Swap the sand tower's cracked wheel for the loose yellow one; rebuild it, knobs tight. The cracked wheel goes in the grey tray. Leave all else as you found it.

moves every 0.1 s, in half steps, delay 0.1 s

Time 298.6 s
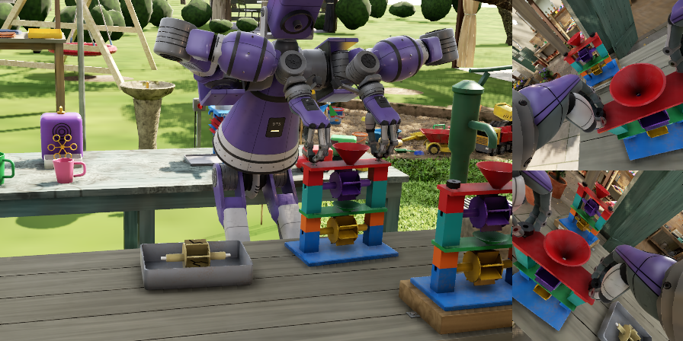C514 R543600681500600501549501413020t515529624i524563625m506564625r490544556e456537707 L584600697502600500451501587018t515469624i523437625m506435625r490457556e632540763

hold
R500500500500508500500e508490501 L500500500500508502500t501481494m500511495
R500500500498518500500t502514496i499495499 L500500500501516504500
R500500500498534500500 L500500500501530504500t500482495e518504525
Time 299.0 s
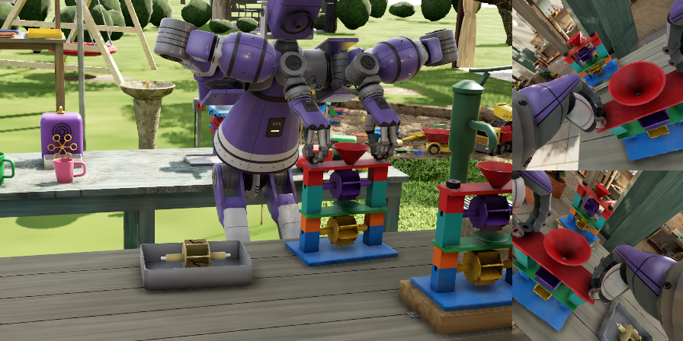C514 R543600681500600501546501411020t515529624i524563625m507564625r490544556e458535707 L584600697501600500454501589018t515469624i523437625m506435625r490457556e633541765

R500500500500548500500 L500500500500544502500
R500500500500560500500t502513496 L500500500500558500500i499508497m500510496
R500502500500568500500e566486492 L500500500500564500500
R500502500500572502500 L500500500500568500500
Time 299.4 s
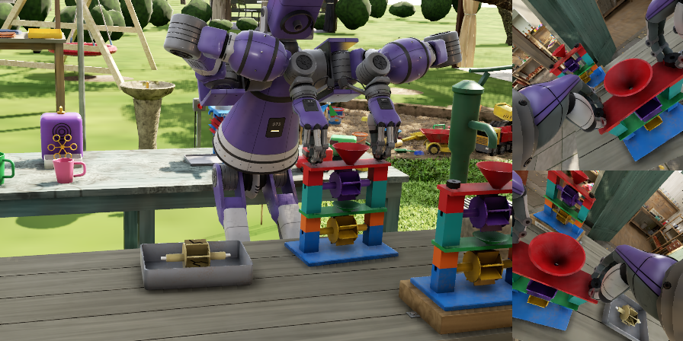C514 R543600681500600500512500401020t516529624i524563625m507564625r490544556e468533705 L584601697500600500486500599018t515470625i523438624m506436625r490457556e638543772

R500500500500572502500t501510498i499496499m500494498 L500500500500568500500t501486496i499505499m500507498
R500500500500566500500t500503499i500499499m500498499e565494498 L500500500500562500500t500495499i500502500m500502499e514512525
R500502500500556500500t500499500i500501500m500501500 L500500500498552502500t500501500i500499500m500499500
R500502500500540500500i500502500m500501500 L500500498498538500500t500501500m500499500
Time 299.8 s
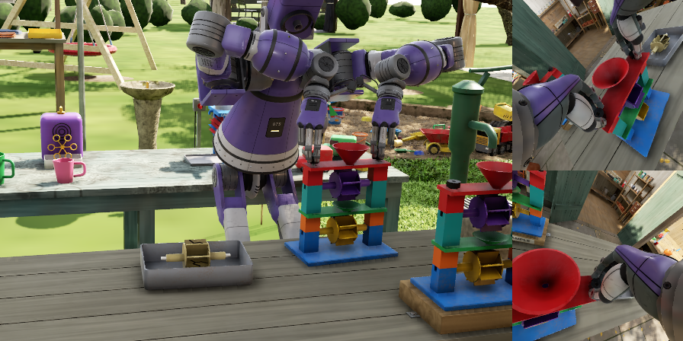C514 R543600681500600500464500407021t515528624i524563625m507565625r490544556e480532705 L584600697500600500530500595020t515471625i523437625m506435625r490457556e642546777

R500500500500524500500t501499500i500502500m500502500 L500500498500524500500t500501500i500498500m500498500
R498502500500506500500t500498500i500502500m500502500 L502500498500506500500t499502500i500497500m500497500
R498502500500488500500t500494500i500506500m500505500r500499502 L504500501500488500500t499506499i500494500m500494500r500501502
R500502500500468500500t500493500i500508500m500507500r500498505 L504502501500468500500t499509499i500492500m500493500r500501505
